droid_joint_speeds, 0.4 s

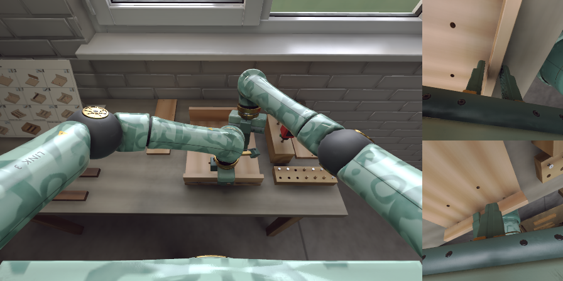R joints 58 7 -56 50 107 -132 -79, 477 -113 112, -40 0 -92, -28 -95 12, 0. L joints 71 -1 -109 73 93 -79 14, 394 -42 51, 0 1 -100, -100 1 0, 26. Torso joints 398. Base. Head 0 55. Camera 120 0 664, 57 0 -82, 0 -100 0

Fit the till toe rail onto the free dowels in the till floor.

[-0.47, 0.55, -0.10, 1.39, -0.48, 0.37, 0.69, 1.00, 0.19, 0.30, 0.02, 0.46, 0.07, -0.10, 0.13, 0.76, 0.001, 0.000, 0.000, 0.000, 0.00, 0.00]
